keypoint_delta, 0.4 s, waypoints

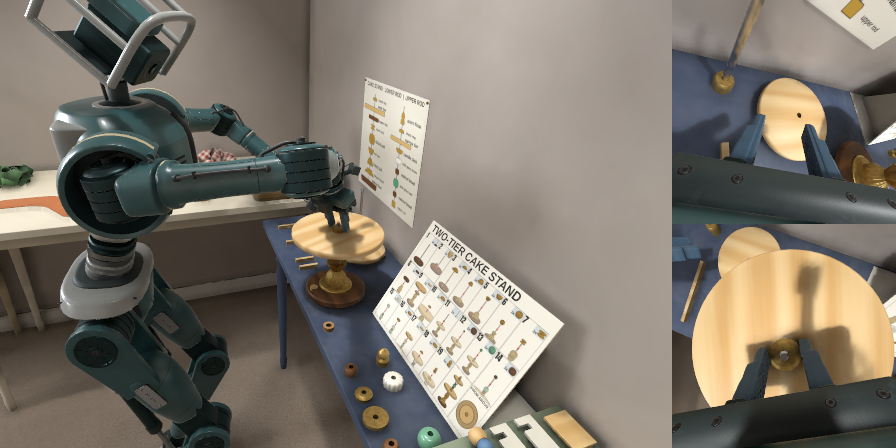R 27 514 1017, 20 93 29, 81 1 -58, 37. L 36 635 1307, 76 59 -27, -1 -41 -91, 45. Base. Camera 735, 2 45 89, 100 -4 0

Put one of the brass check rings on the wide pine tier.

R500501500510501492490501506 L530542508531512600500466608 B500500500
